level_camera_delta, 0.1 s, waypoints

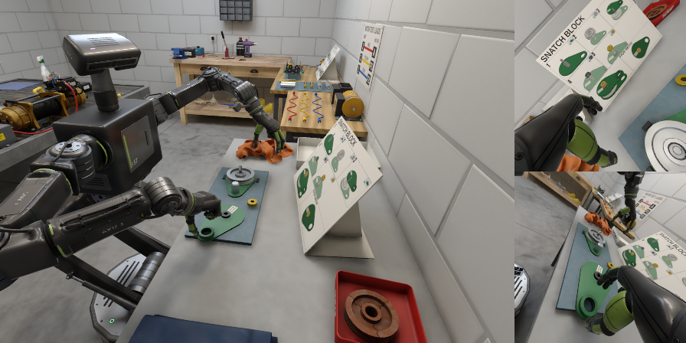R -140 513 598, 9 99 13, 48 -16 86, 64, tips 15 8 124, 23 86 126, 6 86 125, -10 40 66, -21 39 60. L 47 447 969, -1 100 0, -92 -1 39, 80, tips 15 1 124, 23 -94 125, 6 -94 126, -10 -40 66, -21 -39 59. Base. Camera 575, 1 50 87, 100 -2 0

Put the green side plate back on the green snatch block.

R499513500500501500501t500499500i500501500m500500500r500500500l500500499 L500500500500500500499t500501500m500500500r500500499l500500500 B500500500
